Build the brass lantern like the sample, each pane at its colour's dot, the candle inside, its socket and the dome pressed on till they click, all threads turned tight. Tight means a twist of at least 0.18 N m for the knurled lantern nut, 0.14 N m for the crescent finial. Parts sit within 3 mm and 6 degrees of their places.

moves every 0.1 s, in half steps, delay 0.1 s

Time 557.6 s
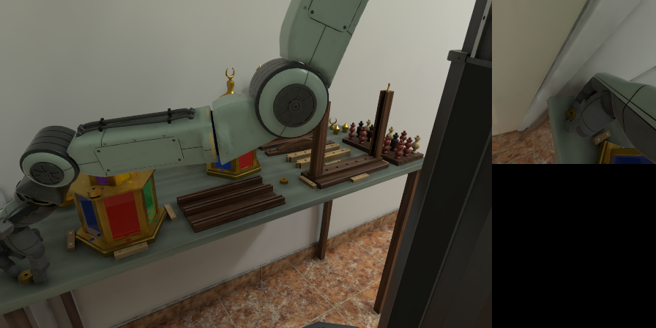C525 R401602349500600500402500521019t519529649i520583650m508552590r487549579e515526357

Rt501507500i501494500
R500502500t500506500i500494500
Rt500507499i501494500
Rt500505498i500496499m500500499
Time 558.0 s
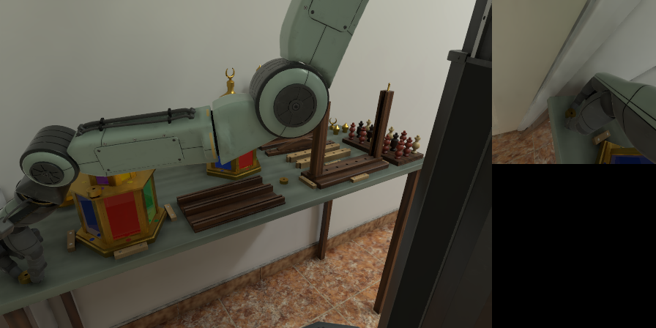C525 R402602349500600500402500521010t520535650i521577651m508552590r487549579e515526357

Rt501508497i501493497m500500497r500500498
Rt501510497i501491497m500499496r500500496
Rm500500496
Rm500500496r500500497
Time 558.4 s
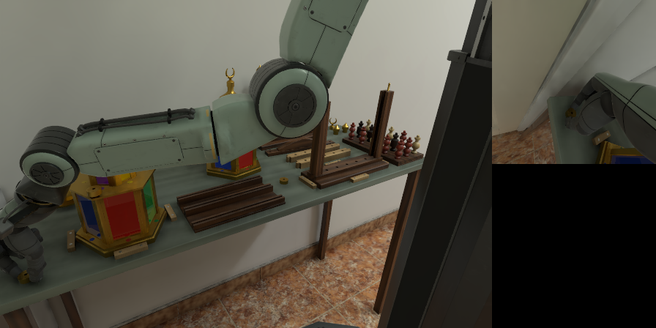C525 R401602349500600500402500521008t519537649i521576650m508552587r487549577e515526357

Rm500500496r500500497
hold
R500498500t502509498m500500496r500501497
R502480499499502498500m500500496r500501497
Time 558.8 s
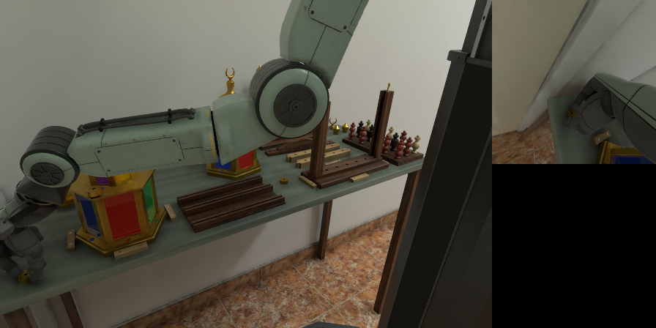C525 R401602349500600500402500521008t519537649i521576650m508552582r487549573e516526357

R504456500500506500500
R517436502500514500500m500501497r500501497
R534424503500522500500
R549414509500530500500
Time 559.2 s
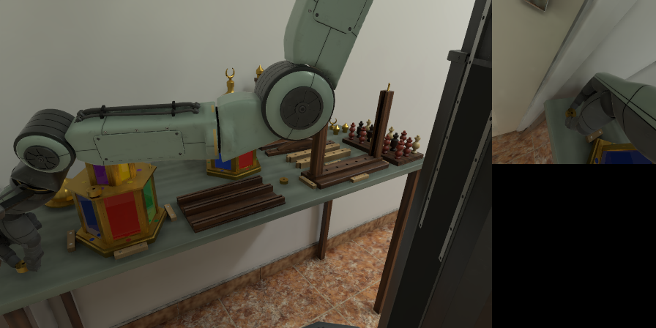C525 R403593349500600500404500527008t519537649i521575650m508552578r487550570e519527357

R560408516502534499500m500501498r500501498
R565408525501534497500
R567412536499534498500
R568418546499536498500
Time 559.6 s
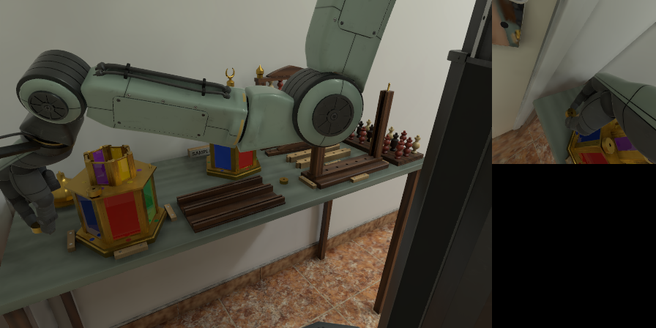C525 R416573352499600500413499549009t519537649i521575650m508554576r487551567e529529357

R570424557501536497500
R566432566501536497500
R564440576501536497500
R562450584502534496500
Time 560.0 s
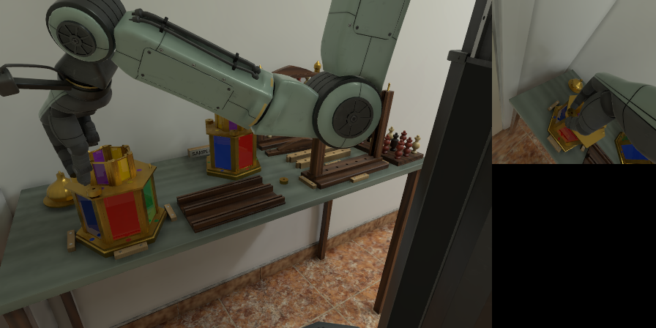C525 R431557364499600499429499570009t519537649i521575650m508554575r487551567e535531359

R560466592502534496500
R553494596501536497500
R545520594501536497500
R530546573502530499500
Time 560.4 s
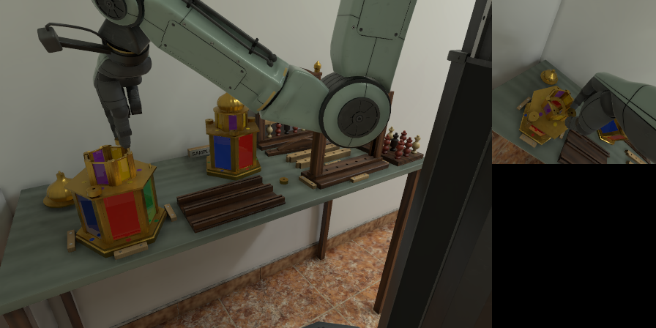C525 R444549384499600499450500586009t519537649i521575650m508554575r487551567e540531361

R515560547502524499500
R508556523502516499500
R503544510502508499500
R499524503503504501500
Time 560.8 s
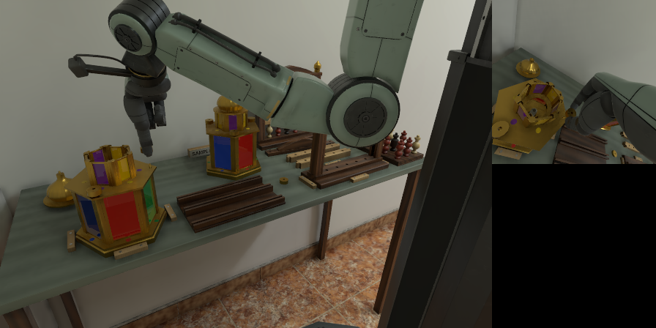C525 R448560395500600499466501594009t519537649i521575650m508554575r487551567e544531361

hold
R500500500
Rt503509498
hold
